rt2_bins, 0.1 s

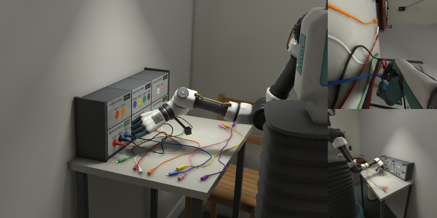R 602 -209 46, 78 -6 -62, 19 97 14, 2, tips 17 34 106, 19 59 107, 6 43 70, -10 40 62, -22 39 58. Base. Camera 275 1207 621, 14 -94 -30, -99 -16 2

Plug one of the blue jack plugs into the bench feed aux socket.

0 128 128 131 128 128 128 239 128 129 128 128 128 128 128 127 127 128 128 128 128 128 128 128 128 128
